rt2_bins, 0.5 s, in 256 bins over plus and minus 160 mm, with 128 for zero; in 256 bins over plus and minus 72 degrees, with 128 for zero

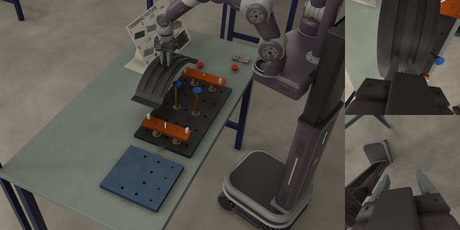R 77 -440 302, 0 -1 -100, 0 -100 1, 74. L 470 363 250, -1 0 -100, -97 -24 1, 23. Base. Camera -531 1424 1320, 48 -53 -69, -74 -67 0

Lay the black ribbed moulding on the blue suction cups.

0 128 129 128 128 128 128 55 133 144 112 128 128 130 205 128 128 128
